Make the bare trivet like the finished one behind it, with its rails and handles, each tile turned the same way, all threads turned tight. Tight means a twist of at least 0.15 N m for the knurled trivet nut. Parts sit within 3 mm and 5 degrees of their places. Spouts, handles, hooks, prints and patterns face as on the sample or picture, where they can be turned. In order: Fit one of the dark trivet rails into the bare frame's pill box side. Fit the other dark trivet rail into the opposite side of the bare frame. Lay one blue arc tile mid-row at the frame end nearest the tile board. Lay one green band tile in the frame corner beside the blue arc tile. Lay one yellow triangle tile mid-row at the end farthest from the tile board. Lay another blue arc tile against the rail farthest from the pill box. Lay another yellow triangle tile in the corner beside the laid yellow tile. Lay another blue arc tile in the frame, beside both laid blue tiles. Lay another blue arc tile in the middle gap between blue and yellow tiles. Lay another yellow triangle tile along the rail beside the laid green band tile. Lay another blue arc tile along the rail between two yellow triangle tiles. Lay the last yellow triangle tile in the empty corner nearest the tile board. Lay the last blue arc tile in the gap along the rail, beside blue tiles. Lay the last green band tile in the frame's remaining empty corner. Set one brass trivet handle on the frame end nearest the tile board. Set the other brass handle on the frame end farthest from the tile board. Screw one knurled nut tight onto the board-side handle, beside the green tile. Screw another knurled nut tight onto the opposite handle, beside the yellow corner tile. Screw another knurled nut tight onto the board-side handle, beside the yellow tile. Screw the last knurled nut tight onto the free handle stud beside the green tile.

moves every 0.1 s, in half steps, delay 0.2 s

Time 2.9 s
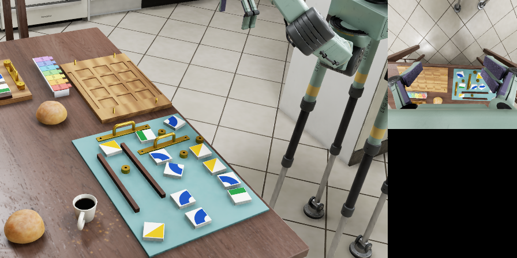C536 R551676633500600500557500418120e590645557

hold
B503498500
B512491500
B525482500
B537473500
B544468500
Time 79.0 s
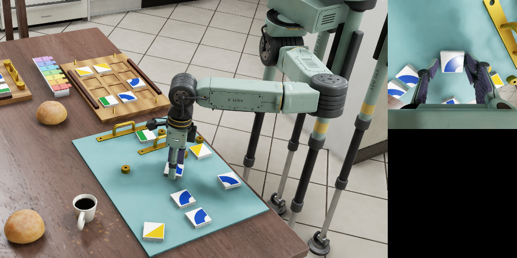C536 R513743531500600500513500599060e603676532

hold
hold
hold
hold
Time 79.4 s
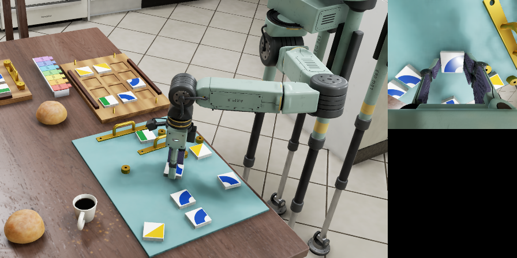C536 R513743531500600500513500599050e603676532

hold
R500500500500500500493
R500500500500500500504
R500498500
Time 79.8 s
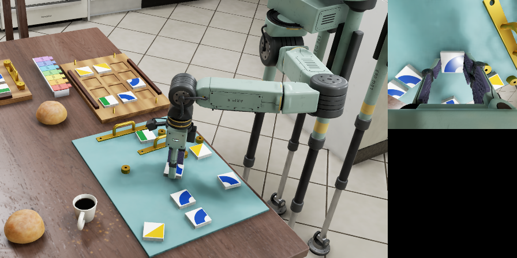C536 R513743531500600500513500599049e603676532

R500488500
R499474502
R492458519500498500500
R481448540500494500500
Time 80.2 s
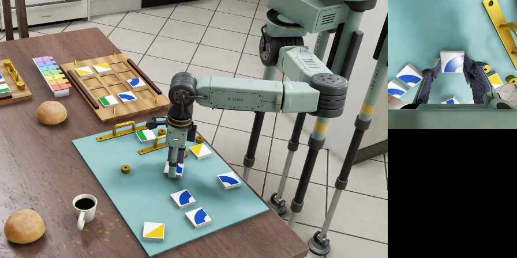C536 R513739531500600500513500599049e603675533

R466454568500488500500
R455466589500482500500e444476501
R450482601501478498500e433482501
R452492601501478498500
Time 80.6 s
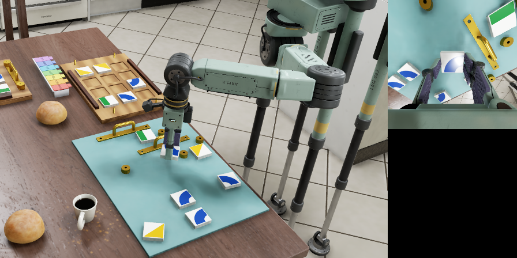C536 R505731546500600500503500600049e596669533

R451498603500478500500
R450500607501478503500
R448500606502478501500
R448500606502478501500
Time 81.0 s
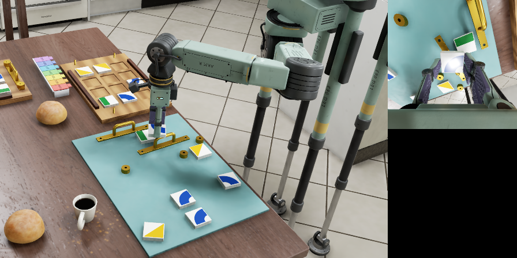C536 R495730567500600500488500599049e581665534

R449500604500478500500
R451500603500478500500
R451500603502478501500
R449502604501478503500
